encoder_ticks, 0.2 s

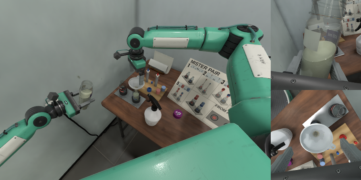R joints 96 41 -96 105 94 -87 -33, 572 -176 240, 0 0 -100, 99 12 0, 110. L joints 29 51 -46 123 75 -24 138, 533 87 219, 45 -86 -23, -86 -35 -37, 55. Torso joints 631. Base. Head -18 49. Camera 129 -24 668, 62 -20 -76, -31 -95 0
3138,2513,954,3237,3114,1061,1669,110,2374,2632,1528,3448,2906,1770,3620,55,631,0,0,2048,1840,2610

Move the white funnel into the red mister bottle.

3110,2524,954,3231,3108,1087,1658,110,2375,2632,1528,3448,2904,1769,3622,45,631,0,0,2048,1840,2610
